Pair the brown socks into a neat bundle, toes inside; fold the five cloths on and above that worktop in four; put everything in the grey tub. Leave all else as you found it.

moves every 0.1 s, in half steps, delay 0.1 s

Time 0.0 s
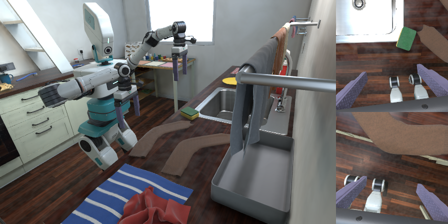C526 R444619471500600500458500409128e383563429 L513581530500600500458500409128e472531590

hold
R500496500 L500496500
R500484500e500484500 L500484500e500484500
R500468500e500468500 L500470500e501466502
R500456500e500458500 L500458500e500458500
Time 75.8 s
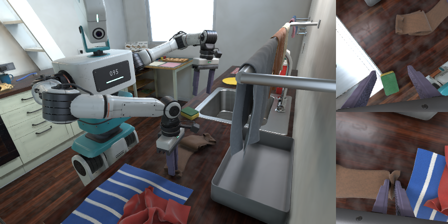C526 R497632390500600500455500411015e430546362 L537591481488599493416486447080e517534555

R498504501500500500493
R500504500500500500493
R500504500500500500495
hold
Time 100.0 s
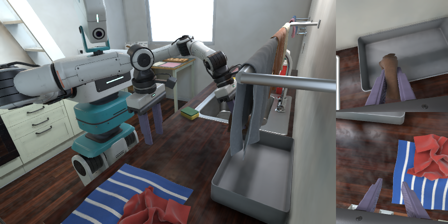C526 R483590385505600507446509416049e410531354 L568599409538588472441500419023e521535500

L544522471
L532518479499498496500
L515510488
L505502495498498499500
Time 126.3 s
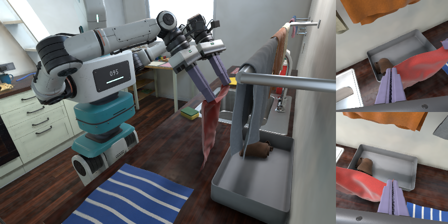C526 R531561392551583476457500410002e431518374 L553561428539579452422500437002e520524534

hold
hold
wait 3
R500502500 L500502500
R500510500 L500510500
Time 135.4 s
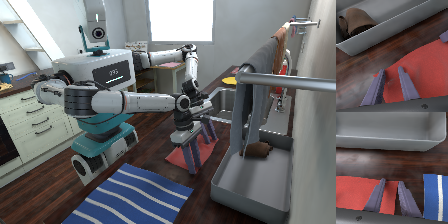C526 R518631390519597485439500421033e439547370 L542631433531585458420500440033e527549533

R496458495502500499500 L492460502499498498500
R495454491 L491462505499496498505
R490452486504500499500 L490466501498494499500
R486452481504500501500 L489472499498492499509
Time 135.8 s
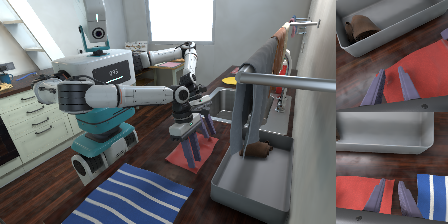C526 R517622389520597486439501421033e437543368 L540623434533584458421500439033e526545534

R482452478506500500500 L486474495497490497500
R478452473506498500500 L484478494497488497505
R471454469506498500500 L481480491499488498500
R466456466506500500500 L480482487499490498505
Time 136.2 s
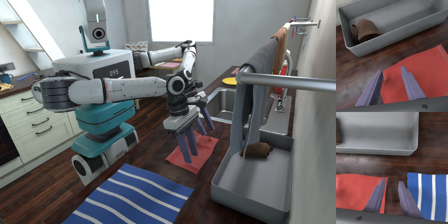C526 R513611383520598491440504420033e431539364 L537617433538583459426500432046e526543533

R462460461506500500500 L477484486497490497500
R459464457506500500500 L474486482497490497504
R454466455504498501500 L473488478498490499500
R449468450504498501500 L472488474498490499504
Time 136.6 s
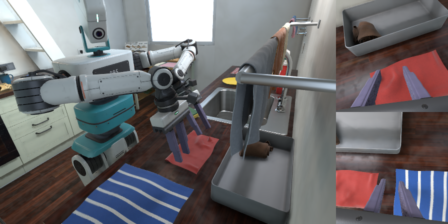C526 R504602374520598495440509420033e420537357 L532614429543581461432501427055e526541526

R445472445506500500500 L470490473497488497500
R440478442506500500500 L469494471497488497504
R443484443506500500500e439500482 L469496471498490499500e491490446
R446488446504500501500 L472496473498492499500
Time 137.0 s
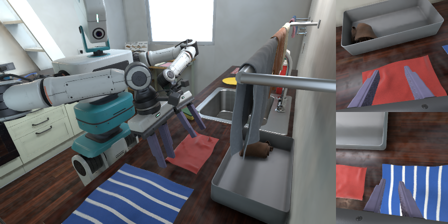C526 R492597362521598500441512420033e406537351 L525612423548580463439500421063e525540515

R455494456502500501500 L477498477499494498500
R466498466502500501500 L483500484499496498500
R483500482 L492500492
R495500495
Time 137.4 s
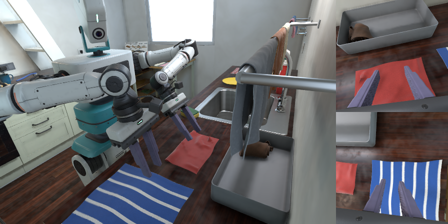C526 R483595353520598502441514421033e395538348 L520611419550579464442500419063e523539506

L500500500
hold
L501506502
L508532512500496500500
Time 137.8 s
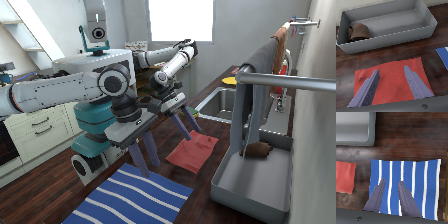C526 R483595353520598502441514421033e395538348 L520611418550579464442500419063e523539505

L512558522500492500500
L509568516
L502566506
L500552500
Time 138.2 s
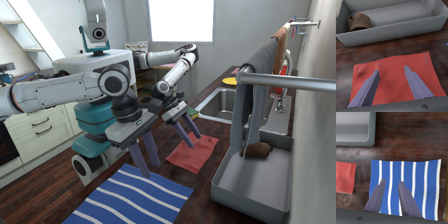C526 R483595353520598502441514421033e395538348 L522624422552579466445500417063e524545505

L500534500
L500520500
L500512500
L500506500
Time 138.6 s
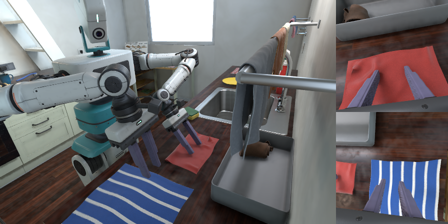C526 R483595353520598502441514421033e395538348 L522631422552579466445500417063e525550504

hold
hold
L498504501501500502496
hold
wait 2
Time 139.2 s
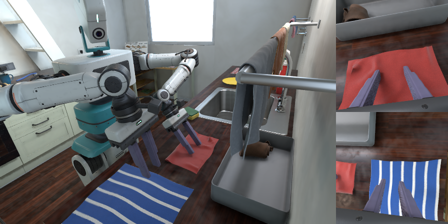C526 R483595353520598502441514421033e395538348 L522631422551579466445500417060e525550504

L500504500500500500494
hold
hold
L501504502502500501494
